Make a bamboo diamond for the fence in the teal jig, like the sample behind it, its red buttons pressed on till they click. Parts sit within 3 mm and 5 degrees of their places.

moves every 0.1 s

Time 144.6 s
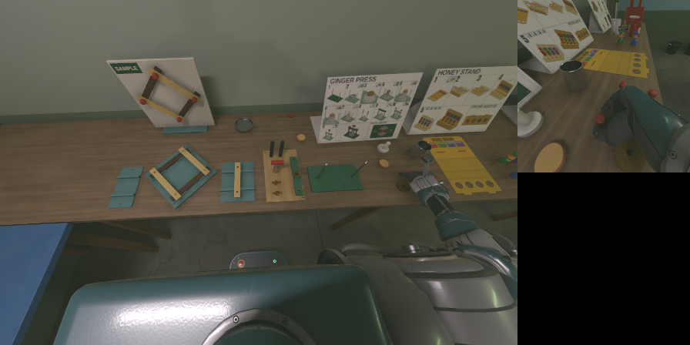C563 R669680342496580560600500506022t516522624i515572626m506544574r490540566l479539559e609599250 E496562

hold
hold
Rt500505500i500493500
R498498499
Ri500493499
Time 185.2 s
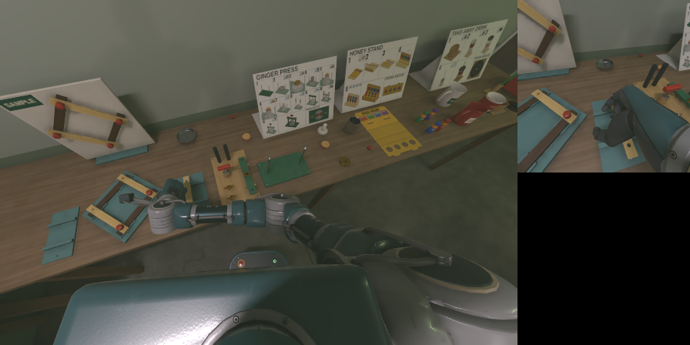C563 R410655305443582508519504598022t515521624i515572625m507543574r490540566l479539560e516622279 E496562

hold
R511500500500501500500
R523500501500503500500
R536500503500505500500
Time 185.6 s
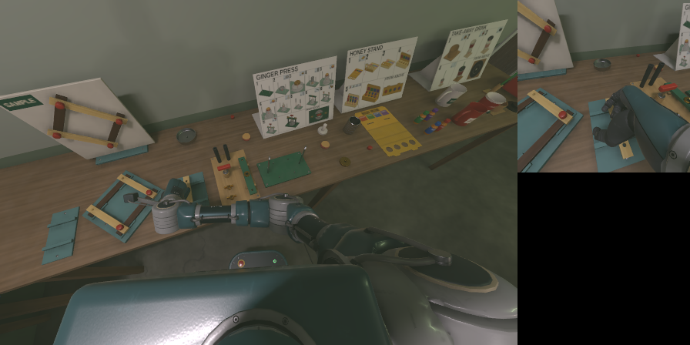C563 R415656305443582509520504598022t515521624i515572625m507543574r490540566l479539560e521623279 E496562

R544500503501506500500e536507502
R551501504501506500500e543506503
R554501504500506500500e547505501
R556501505500507500500e548503497
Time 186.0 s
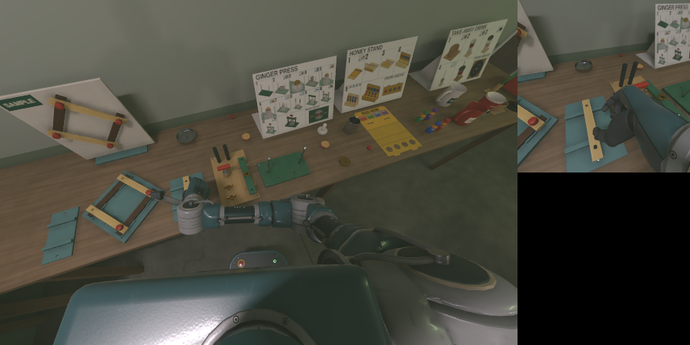C563 R432656308444582514528503596022t515521624i515572625m507543574r490540566l479539560e537625280 E496562

R556500505501508500500e548501495
R556500505501507500500e548498494
R556501504500507500500e548496493
R556501505500507500500e548493492
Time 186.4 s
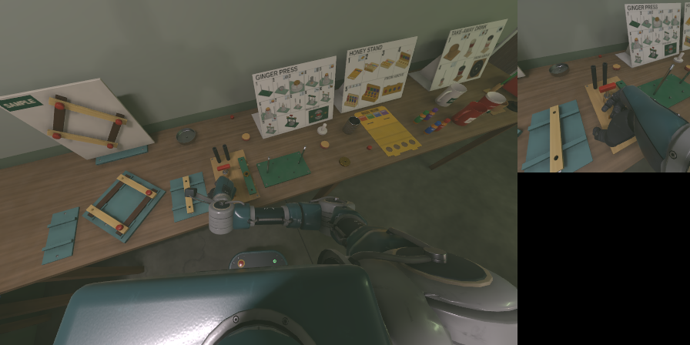C563 R458656311445581520538503592022t515521624i515572625m507543574r490540566l479539560e557625277 E496562

R555501505500507500500e547491490
R555501505501507500500e547488489
R555501504501508499500e546485488
R555501504501508499500e546481487
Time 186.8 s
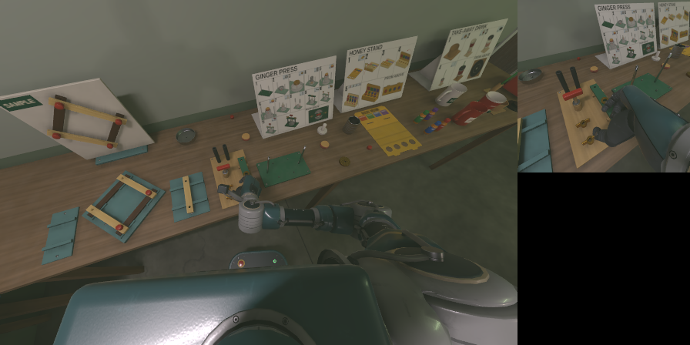C563 R481656313448581526548502588022t515521624i515572625m507543574r490540566l479539560e577620273 E496562

R555501505500507500500e545478485
R556501505500507500500e545476484
R556500505500507500500e543473484
R555500505501507500500e540470484
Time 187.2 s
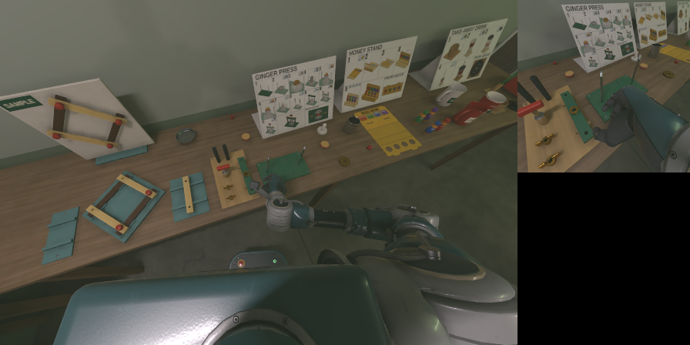C563 R504657316451581532557502582022t515521624i515572625m507543574r490540566l479539560e595610267 E496562

R555500506501507500500e538467483
R555500507501507499500e535465484
R555500509500507499500e531464485
R554500511500507500500e527464486
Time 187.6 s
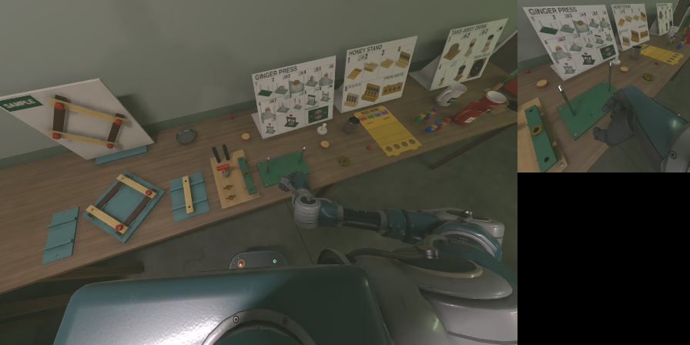C563 R527657320455581537564501576022t515521624i515572625m507543574r490540566l479539560e609597261 E496562

R554500514500508500500e523465487
R553499517501508500500e519467489
R553500519501507500500e516469491
R552500521501507500500
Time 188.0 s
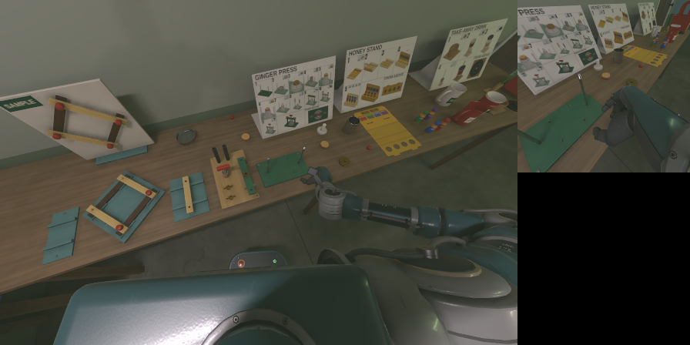C563 R550658328458581542572501569022t515521624i515572625m507543574r490540566l479539560e617583256 E496562

R552499521500507499500
R552499520500507499500
R552499520500508500500
R551499520501508500500
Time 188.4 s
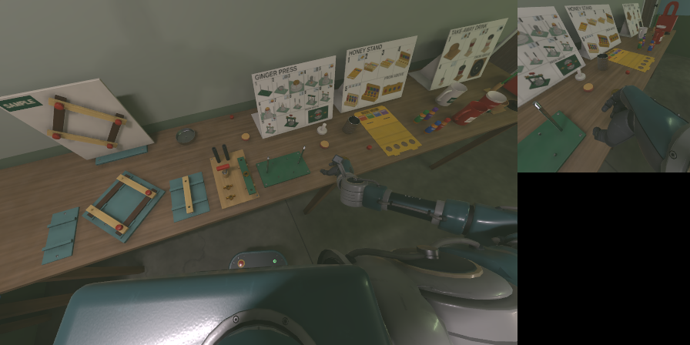C563 R571658337463581546579501561022t515521624i515572625m507543574r490540566l479539560e620574253 E496562

R551499521501507500500
R552499520500507499500
R552499520500507499500
R551499520501508500500
